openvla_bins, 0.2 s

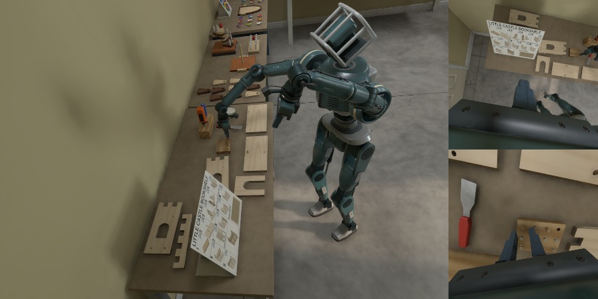R 17 -100 2026, 17 71 68, 28 62 -73, 24. L 187 -92 1127, -23 66 71, 17 -70 70, 0. Base. Camera 1386, -17 -71 -68

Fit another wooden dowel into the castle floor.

130 138 138 128 128 128 56 128 128 128 128 128 128 0 128 128 128
